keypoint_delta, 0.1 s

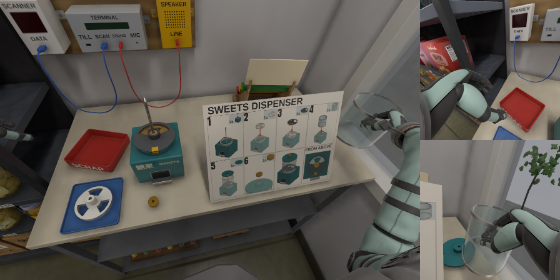R 483 374 410, -21 78 59, 67 -33 67, 0, tips 13 33 104, 18 43 105, 3 42 104. L -371 281 256, 25 82 51, 90 0 -44, 46, tips 13 -10 105, 18 -68 105, 3 -69 105. Base. Head -19 42. Camera 568, 3 75 66, 100 -4 0

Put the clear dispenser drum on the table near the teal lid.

R497536477503501500504501500t504534479i497473483m501494497 L500500500t500499499i500499500m500500500 B500500500 E501500
